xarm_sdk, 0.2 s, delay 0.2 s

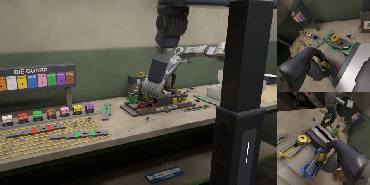R 561 -118 109, 0 0 -100, -18 98 0, 38, tips 15 20 125, 24 74 126, 6 74 125, -10 40 66, -21 39 60. L 457 107 91, 1 0 -100, -45 -89 -1, 38, tips 15 -20 124, 24 -73 125, 7 -73 126, -10 -41 66, -22 -39 60. Base. Camera -778 804 518, 85 -45 -27, -46 -89 1
right.set_servo_cartesian([561.3, -118.4, 109.2, 179.8, 0.0, -169.5])
right.set_gripper_position(340)
right.move_thumb(15.0, 20.4, 124.8)
right.move_index(23.8, 73.7, 125.6)
right.move_middle(6.0, 73.8, 125.2)
right.move_ring(-9.7, 40.1, 65.9)
right.move_little(-20.9, 38.7, 59.8)
left.set_servo_cartesian([456.8, 107.2, 90.6, -179.6, -0.3, -27.0])
left.set_gripper_position(336)
left.move_thumb(15.2, -20.1, 124.3)
left.move_index(23.7, -73.2, 125.2)
left.move_middle(6.7, -73.1, 125.5)
left.move_ring(-10.2, -40.6, 65.6)
left.move_little(-21.7, -38.7, 59.8)
base.move(0.0, 0.0, 0.0)

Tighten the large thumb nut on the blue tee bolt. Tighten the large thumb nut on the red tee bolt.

right.set_servo_cartesian([561.2, -119.0, 109.8, 179.9, -0.1, -169.6])
right.set_gripper_position(248)
right.move_thumb(15.0, 26.4, 124.8)
right.move_index(23.8, 67.7, 125.6)
right.move_middle(6.0, 68.8, 125.2)
right.move_ring(-9.8, 40.2, 65.2)
right.move_little(-20.6, 38.7, 59.8)
left.set_servo_cartesian([457.0, 106.7, 89.9, -179.7, 0.0, -27.3])
left.set_gripper_position(259)
left.move_thumb(15.2, -25.1, 124.3)
left.move_index(23.7, -69.2, 125.2)
left.move_middle(6.7, -67.1, 125.5)
left.move_ring(-10.3, -40.6, 65.4)
left.move_little(-21.5, -38.7, 59.8)
base.move(0.0, -0.1, 0.0)
